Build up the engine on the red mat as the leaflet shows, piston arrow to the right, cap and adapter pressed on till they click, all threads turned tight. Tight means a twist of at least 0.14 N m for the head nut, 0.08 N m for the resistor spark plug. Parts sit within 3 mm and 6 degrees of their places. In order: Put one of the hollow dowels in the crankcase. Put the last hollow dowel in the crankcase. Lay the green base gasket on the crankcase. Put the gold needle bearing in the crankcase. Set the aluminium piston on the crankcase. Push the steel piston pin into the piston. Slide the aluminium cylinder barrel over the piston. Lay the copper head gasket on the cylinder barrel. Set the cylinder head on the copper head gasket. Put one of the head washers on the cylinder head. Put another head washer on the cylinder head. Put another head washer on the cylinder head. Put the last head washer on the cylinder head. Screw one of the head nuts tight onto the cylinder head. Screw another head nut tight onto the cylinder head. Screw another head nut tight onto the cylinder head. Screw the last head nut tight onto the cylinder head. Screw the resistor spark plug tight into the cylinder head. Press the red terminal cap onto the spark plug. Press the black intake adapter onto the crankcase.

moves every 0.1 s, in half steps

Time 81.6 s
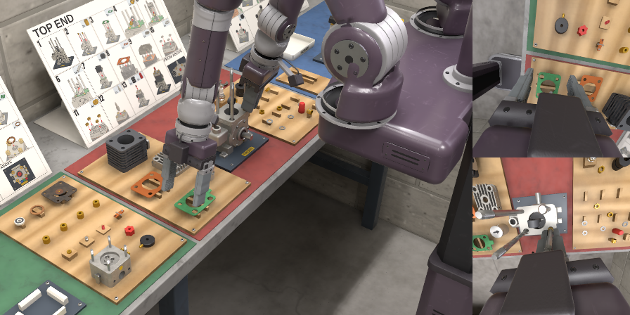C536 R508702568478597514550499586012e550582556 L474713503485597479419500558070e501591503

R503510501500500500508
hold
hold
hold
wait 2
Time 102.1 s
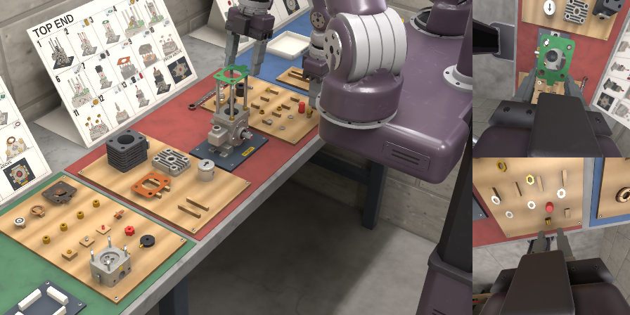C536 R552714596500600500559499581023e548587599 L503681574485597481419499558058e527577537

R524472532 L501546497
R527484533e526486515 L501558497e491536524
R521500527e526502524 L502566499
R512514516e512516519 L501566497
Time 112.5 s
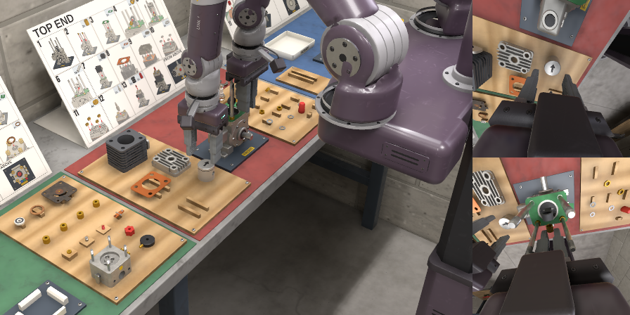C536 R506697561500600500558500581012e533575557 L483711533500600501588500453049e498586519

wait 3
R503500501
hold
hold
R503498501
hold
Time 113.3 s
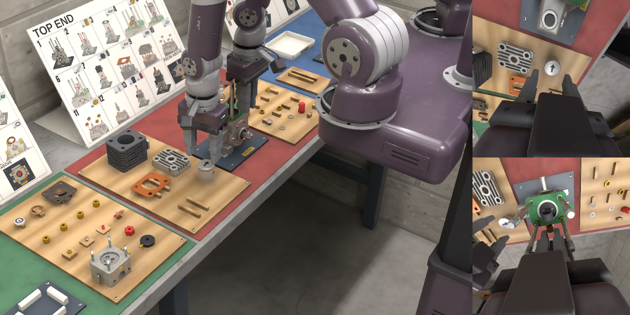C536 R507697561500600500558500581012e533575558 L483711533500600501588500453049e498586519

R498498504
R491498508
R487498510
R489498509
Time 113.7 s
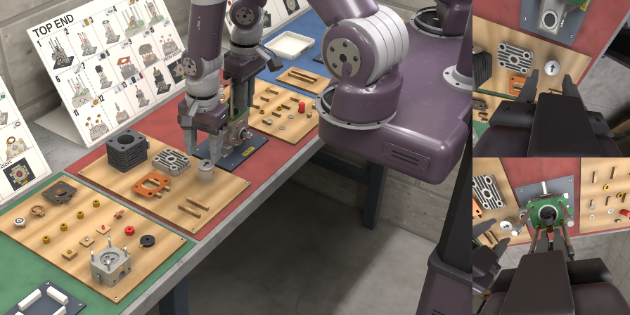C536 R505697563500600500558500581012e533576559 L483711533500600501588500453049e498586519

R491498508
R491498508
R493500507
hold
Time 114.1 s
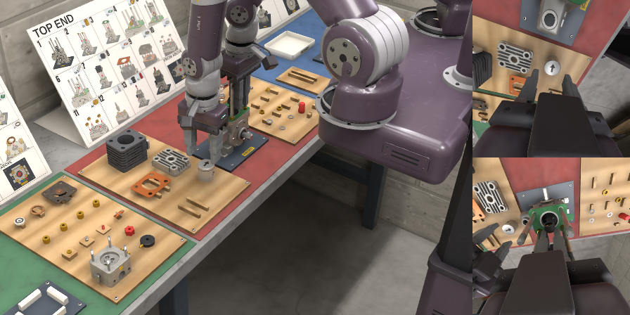C536 R502697564500600500558500581012e532577560 L483711533500600501588500453049e498586519

hold
R500498500500502500503
hold
hold
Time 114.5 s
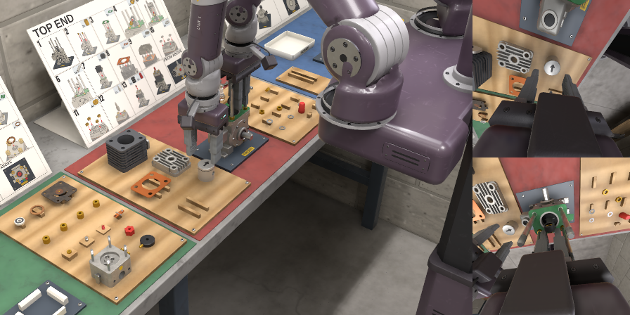C536 R502697564501600500559500581014e532577560 L483711533500600501588500453049e498586519

hold
R503494501
R503488501
R503484498
R507486496
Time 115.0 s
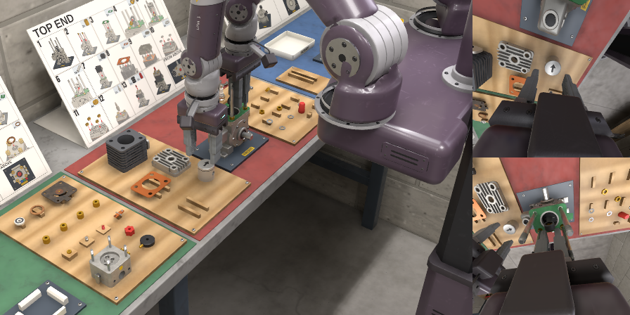C536 R502696564501600500559500581014e533576560 L483711534500600501588500453049e498586519

R512494493
R512502493
R510508494500500500486
R507510496
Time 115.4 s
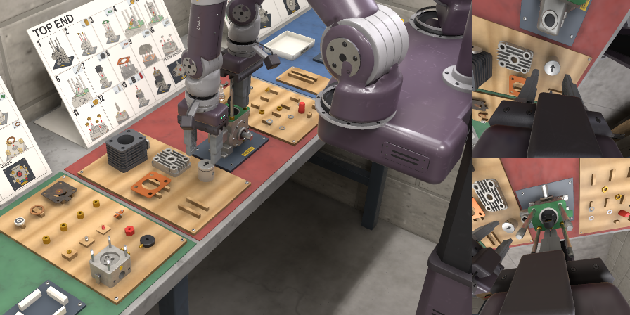C536 R504697563500600500559500581000e533575559 L483711533500600501588500453049e498586519

R502508499
R496504505
R492500510
R493498507
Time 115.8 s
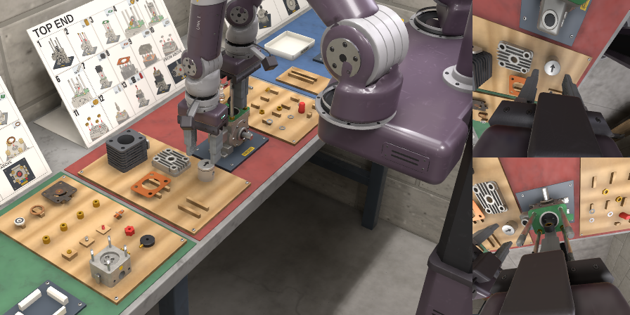C536 R502697565501600500559500581000e532577560 L483711533500600501588500453049e498586519

hold
hold
hold
R515498491
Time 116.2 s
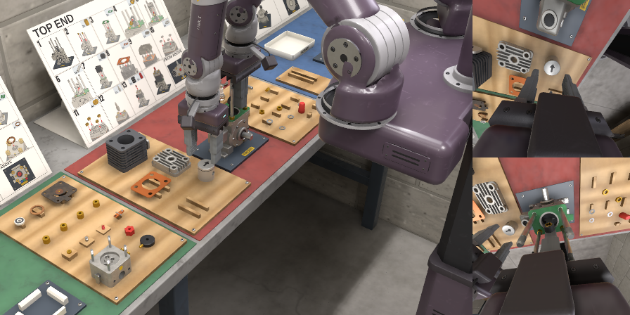C536 R502697564500600500559500581000e532577560 L483711533500600501588500453049e498586519

R531496478
R539496471
R537496472500500500525
R524496483
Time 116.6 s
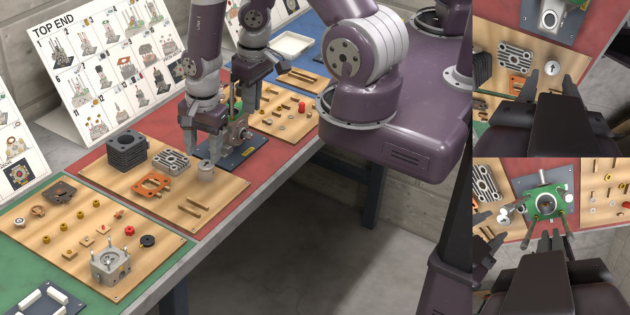C536 R510697559500600500559500581023e534574556 L483711533500600501588500453049e498586519

hold
hold
hold
hold
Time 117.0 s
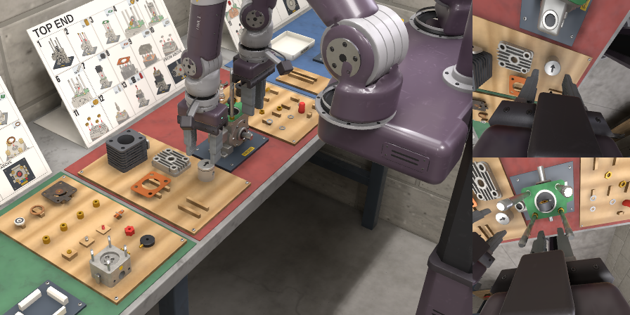C536 R510697559500600500559500581025e534574556 L483711533500600501588500453049e498586519

hold
hold
hold
R506490506 L506508506
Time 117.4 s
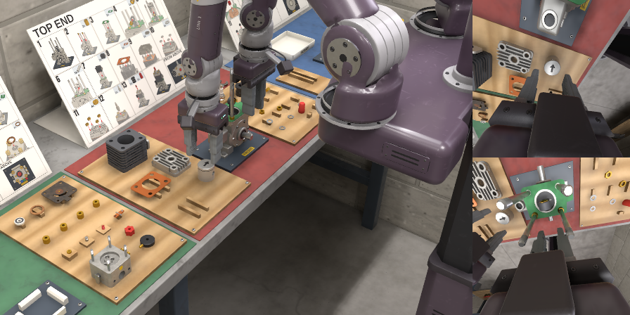C536 R510697559500600500559500581025e534574556 L483711534500600501588500453049e498586519

R516482514500498500489 L509518511
R535486537 L508530509
R553498563500500500500 L507538503
R554510591 L503530501
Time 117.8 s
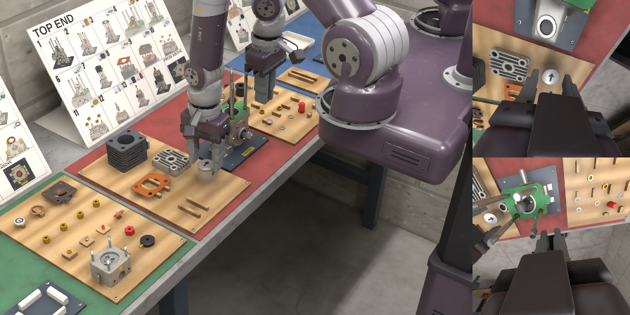C536 R518695569500600500558500581014e537570563 L484719535500600501588500453049e497592522

R542520613 L503516501500500500479
R517532623
R495540625
R482544626
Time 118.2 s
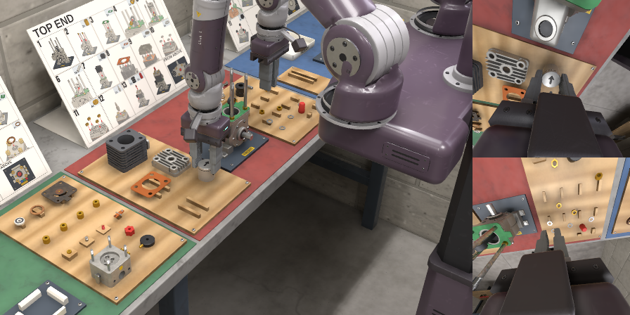C536 R520703595500600499559501581014e540577582 L484720535500600501588500453036e497595522

R480544628
R482542626
R483542621
R486538603
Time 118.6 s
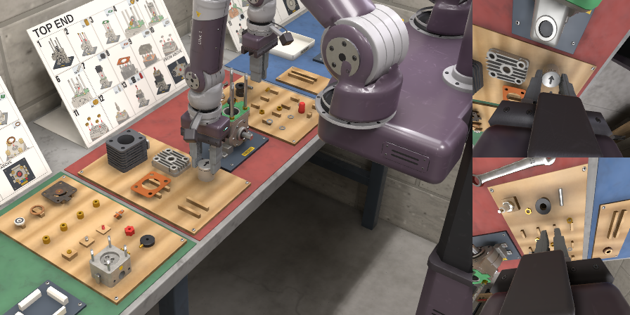C536 R515712622501600498559501581014e542593598 L484720535500600501588500453036e497594522

R487536578
R492534545
R498532515 L501500497
R499518503
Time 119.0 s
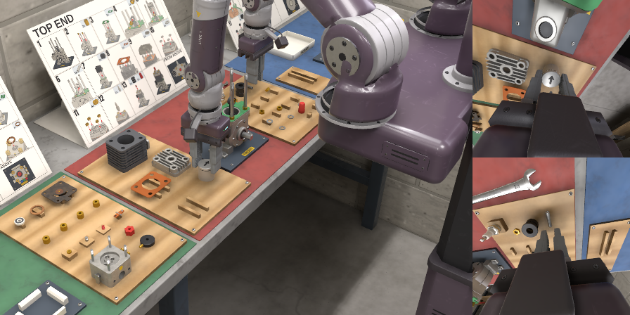C536 R514720630501600499558501581014e544604603 L484720535500600501588500453036e497594522

R500506500
hold
hold
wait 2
R501496497
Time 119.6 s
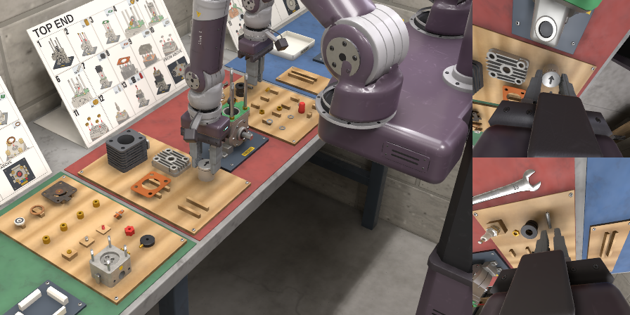C536 R514720630500600500558500581014e544605603 L484720535500600501588500453036e497594522

R501496494
hold
R501498497
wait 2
L501484497
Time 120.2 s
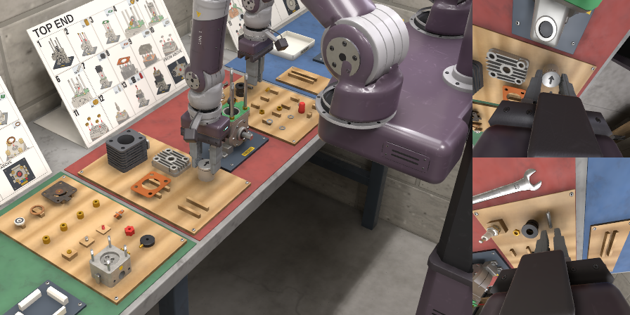C536 R514720630500600500558500581014e543605603 L484720535500600501588500453036e497594522

L502462499
L504430507500502500500
L509402515500504500500
L513384525500506500500
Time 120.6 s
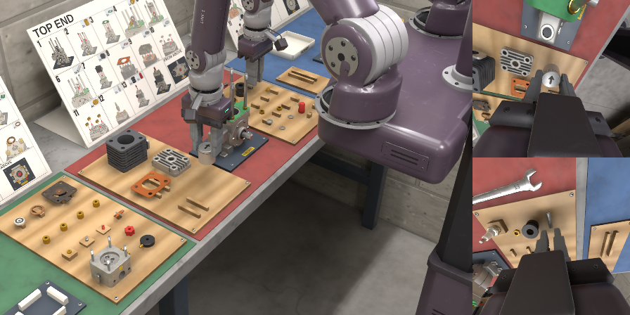C536 R514720630500600499558500581014e543605603 L485706537500600501588501452036e501582520

L516374530499508498500
L517372532499508498500
L518376536499508498500
L523396552499508498500
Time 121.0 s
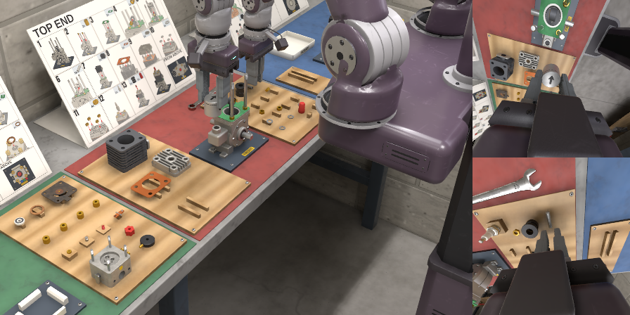C536 R514720630500600499558500581014e543605603 L488679544500600501585501447036e512562515

L530422568499506498500
L538452585501506497500
L541480590501506497500
L532506572502504499500
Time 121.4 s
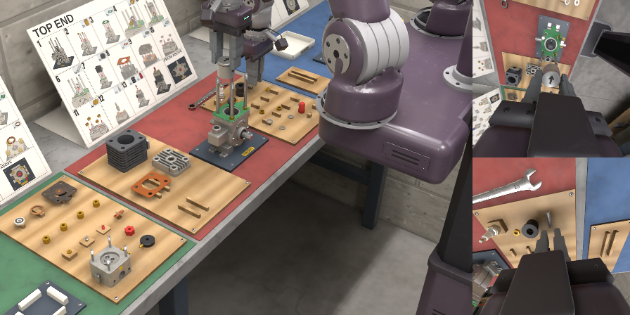C536 R514720630500600500558500581014e543605603 L495668561500600500582500443036e520560520

L520526544
L509552518
L504572502
L501566497
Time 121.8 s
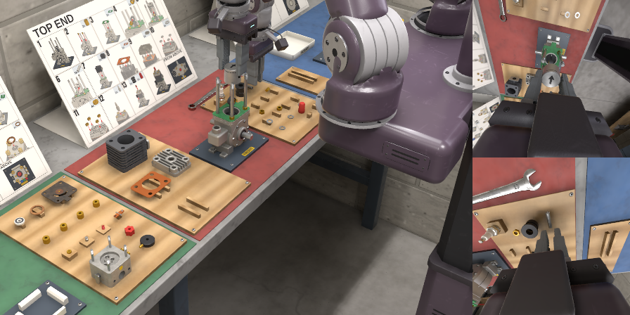C536 R514720630500600500558500581014e543605603 L498679567501600500582500443036e519568527

L501546497
L502522499501502502500
hold
L502498496500500500500
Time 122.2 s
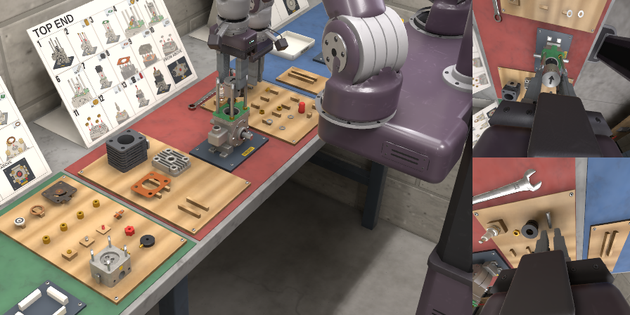C536 R514720630500600499558500581014e543605603 L498685567500600501581500442036e518572529

hold
L498500497
L498508497
L501518497
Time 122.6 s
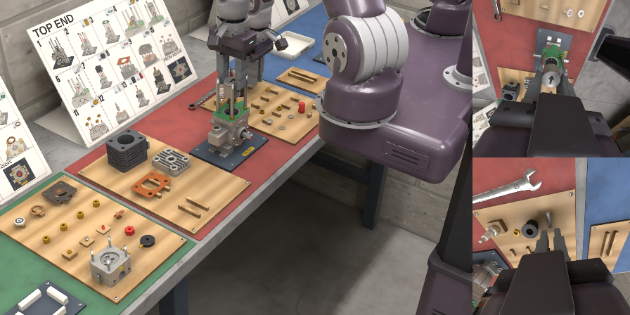C536 R514720630500600499558500581014e543605603 L498686567501600501582500442036e517573530

L501528497
L501534497
L501528497
L501520497502500499512
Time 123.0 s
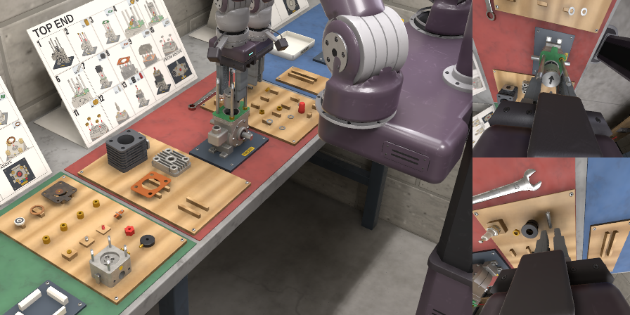C536 R514720630500600499558500581014e543605603 L498693567501600500582500442036e516577532

L501510497
hold
hold
hold
hold
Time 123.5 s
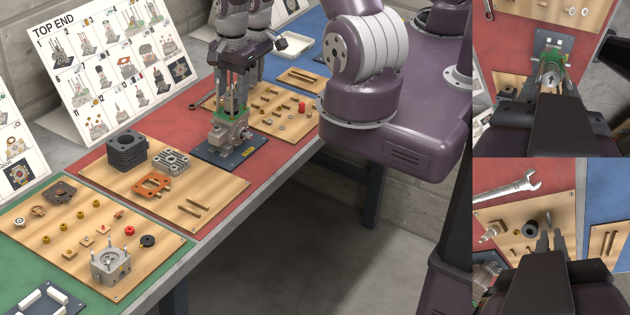C536 R514720630500600499558500581014e543605603 L498694567501600501582500442048e516579532

R499514498 L501482497
R497528499 L501460497
R499528498 L501434497
R500516500501502502486 L498416497
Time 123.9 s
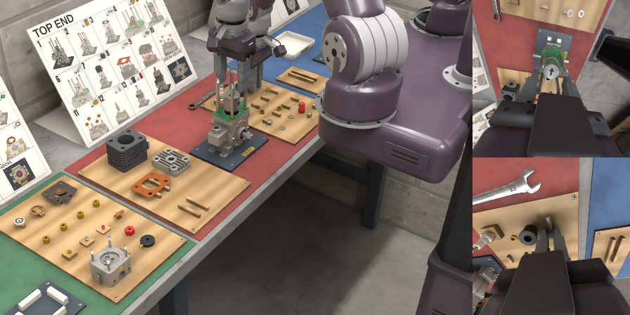C536 R513725630500600499559500581014e543610603 L497684567501600502582500442048e517573529

R502506499 L489428493
L474454488498500501526
R501500497 L441480480498502501500
L409500471500504500500
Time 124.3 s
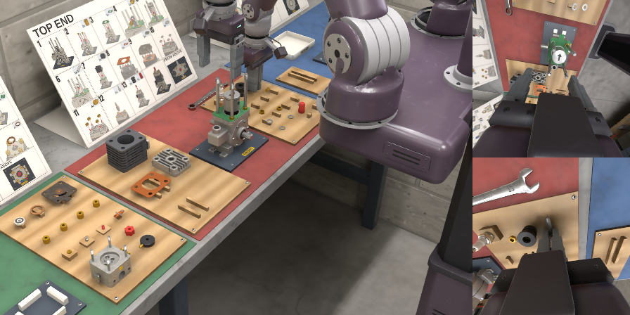C536 R514726630500600500559501581007e543611603 L488676564501600501581500441074e516566524

L389520465500506500500
L382536460498506501500
L383552462499506503500
L388566463501506502500
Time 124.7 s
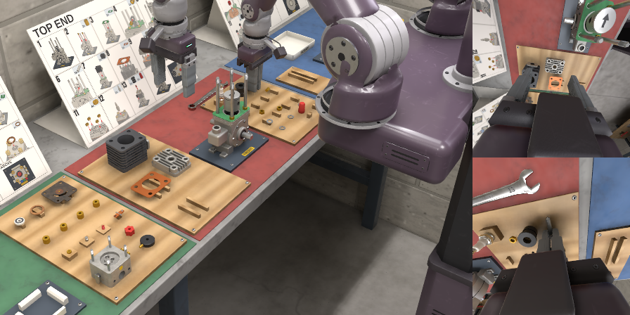C536 R513726630500600500559500581007e543611603 L463685557501600501578499438074e500576521

L392572466501506502500
L395572466499504503500
L408566470500504504500
L429558476500504504500
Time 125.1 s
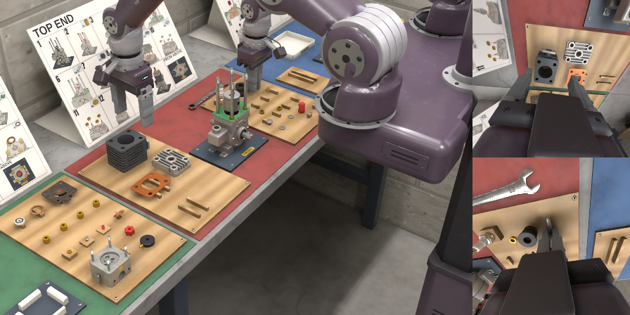C536 R513726630500600500559500581007e543611603 L442700550501600500576499435074e487596518

L461548486
L487538494
L499522498
hold
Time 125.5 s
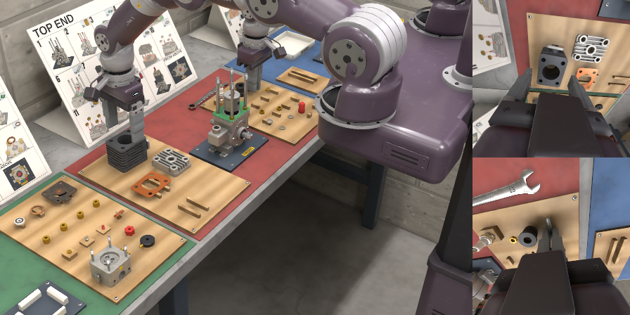C536 R513726630500600500559500581007e543611603 L439707549500600500576500435074e484605517

hold
hold
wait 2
L503498501
hold
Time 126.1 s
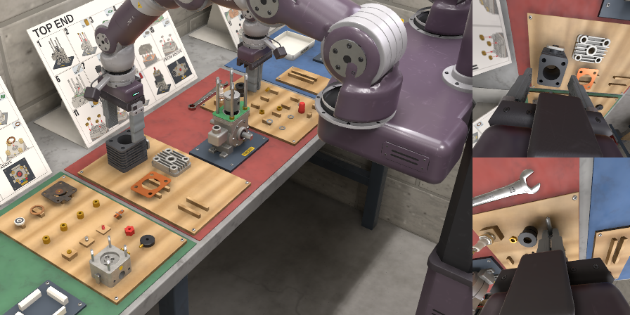C536 R513726630500600500559500581007e543611603 L439707549500600500576500435074e484605517

hold
hold
R502484499
R502466496
R506454482
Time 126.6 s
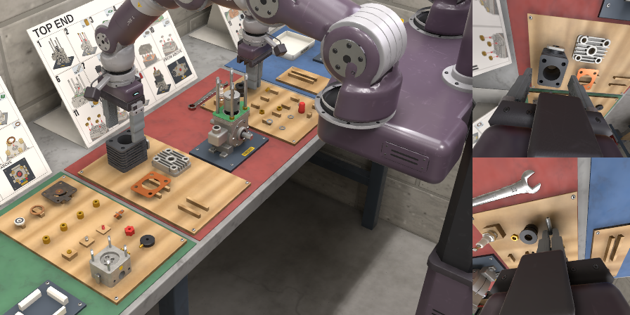C536 R513722630500600500559500581007e543607603 L439707549500600500576500435074e484605518

R511452460
R520454429
R526454402
R530452385
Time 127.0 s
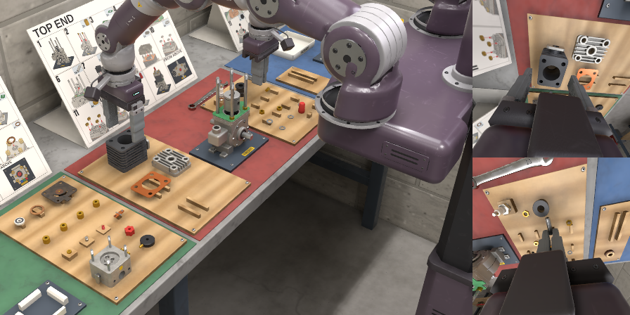C536 R517713616499600501559500581007e542592596 L439707549500600500576500435074e484605518

R531452380
R532452377
R532452377
R532452377
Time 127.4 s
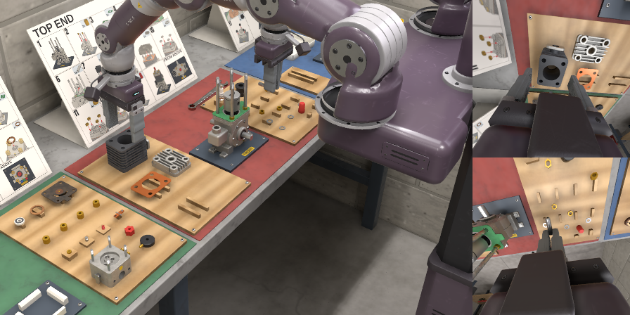C536 R523702591499600501559500581007e540577581 L439707549500600500576500435074e484606518

R526454378
R504462380499498498500
R476474388
R452494410 L502498499
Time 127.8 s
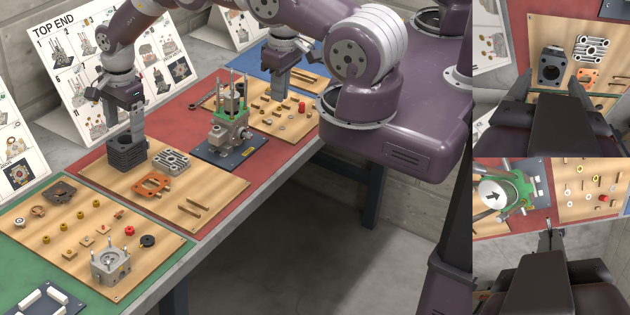C536 R524694566500600501559499581007e540569562 L439707549500600500576500435074e484606518

R440510436
R443512469
R458508493
R478502502
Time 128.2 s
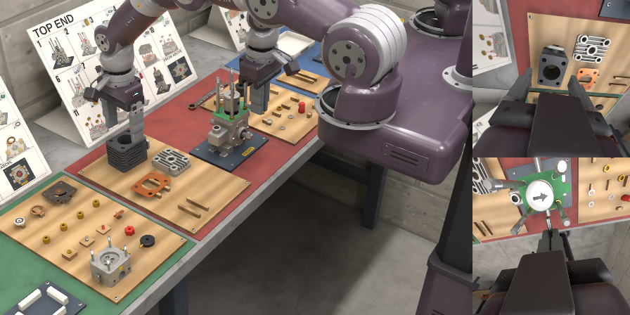C536 R512696558501600500559499581007e535573555 L438707549500600500576500435074e484606518

R496500500499500503500
R502498499
hold
hold
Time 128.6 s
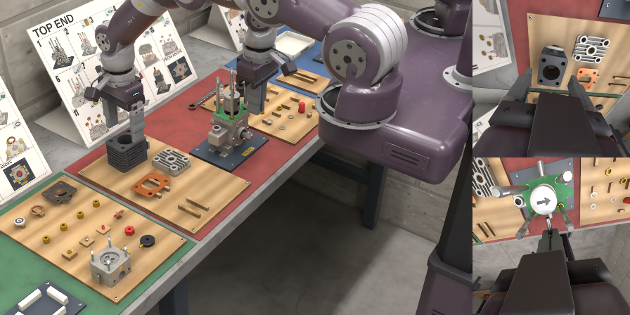C536 R512697558500600500559500581007e535573555 L439707549500600500576500435074e484605518

hold
R501500502
R502500503
hold
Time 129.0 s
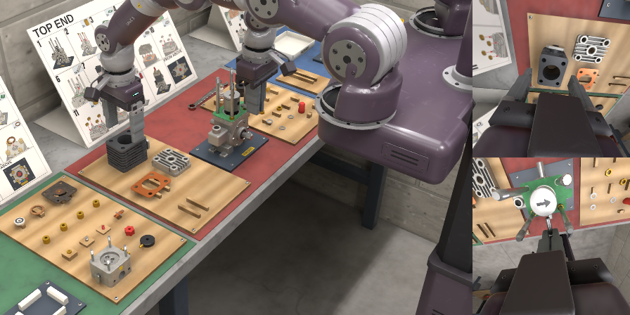C536 R511697558500600500559500581007e535573555 L439707549500600500576500435074e484606518

hold
hold
R498498504
R493498507
R489498509
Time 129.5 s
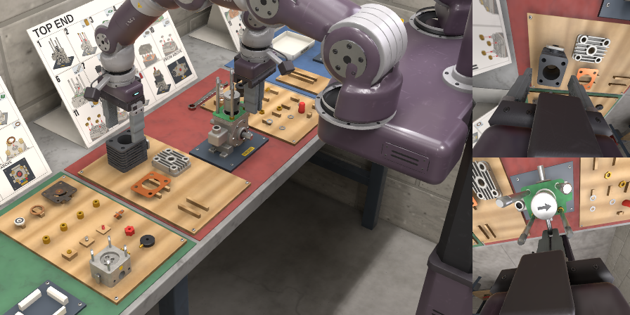C536 R510697559500600500559500581007e535573556 L439707549500600500576500435074e484606518

R489498509
R487498510
R487500513
R487500513
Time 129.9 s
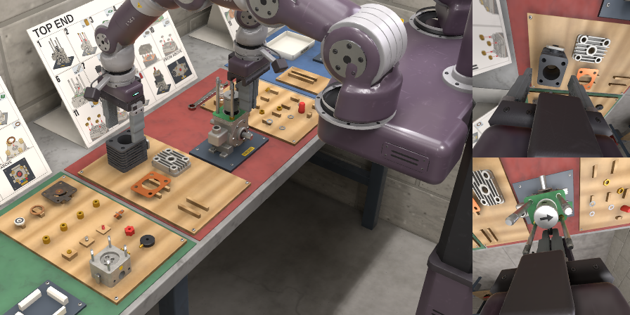C536 R507697562500600500559500581007e534575557 L439707549500600500576500435074e484605518

R487498510
R494498506
hold
hold
hold
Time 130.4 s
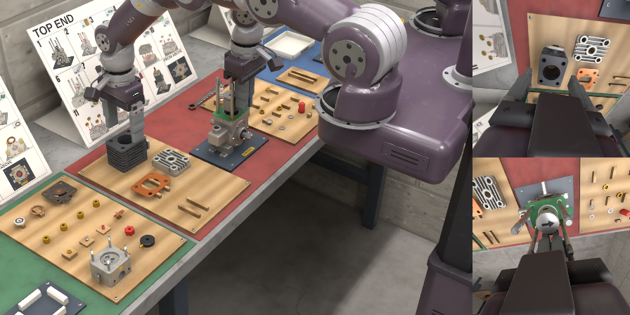C536 R505697563500600500559500581007e534575558 L439707549500600500576500435074e484605518

hold
R502498499500500500510
R502498499500500500506
hold
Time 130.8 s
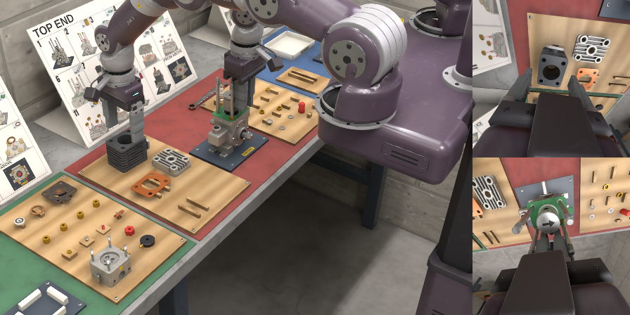C536 R505697562500600500559500581013e534575558 L439707549500600500576500435074e484605518

hold
R504498500
R512498493
R520498487
R517498489
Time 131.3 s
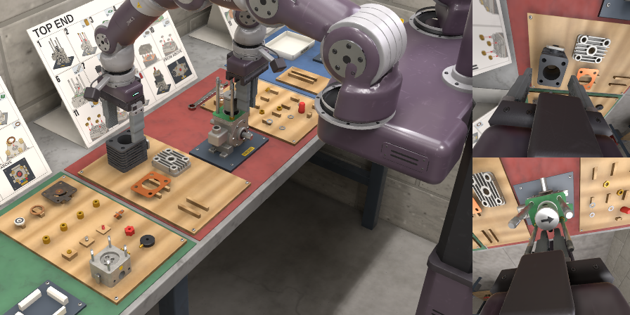C536 R507697561500600500559500581013e534575557 L439707549500600500576500435074e484605518

R509498495500500500487
R503502501
R501504502
R496502505
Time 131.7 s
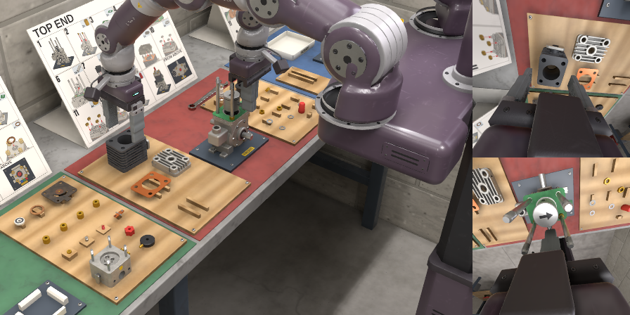C536 R508697561500600500559500581000e534575557 L439707549500600500576500435074e484606518

R491498508
R489498509
R489498509
R494498506
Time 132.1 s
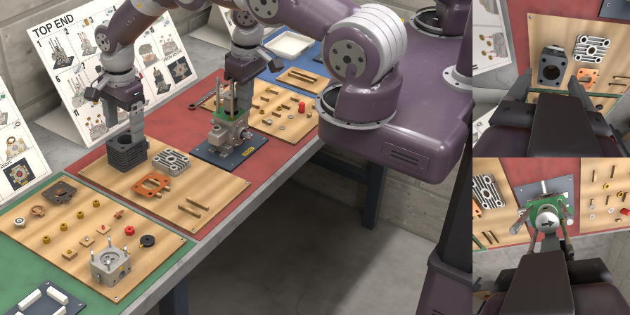C536 R505697563500600500559500581000e534576558 L439707549500600500576500435074e484605518

hold
R501498502500500500500
hold
hold
R512498493
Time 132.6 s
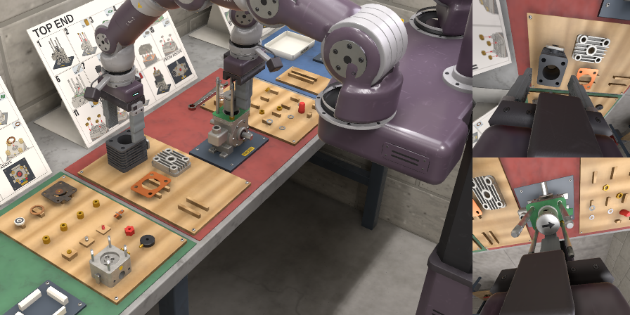C536 R505697563500600500558500581000e533576559 L439707549500600500576500435074e484606518

R523498484
R528496480
R527496483500500500525
R517496489
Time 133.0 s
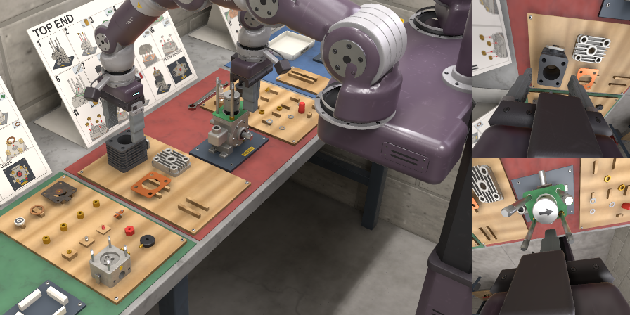C536 R509697559500600500559500581000e535574556 L439707549500600500576500435074e484605518

hold
hold
hold
hold
